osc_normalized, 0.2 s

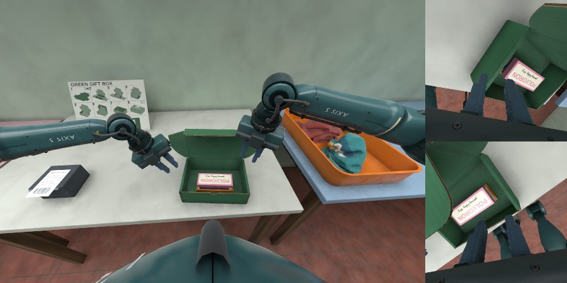R 415 -113 220, 6 11 -99, -42 -90 -12, 27. L 435 150 139, 7 -43 -90, 35 -83 43, 26. Base. Head 0 41. Camera 113 0 542, 75 0 -66, 0 -100 0

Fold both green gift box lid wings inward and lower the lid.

[0.048, -0.251, 0.067, 0.133, 0.109, -0.348, 0.27, 0.092, 0.121, 0.117, -0.037, 0.212, 0.333, 0.35, 0.000, 0.000, 0.000, 0.000, 0.000]
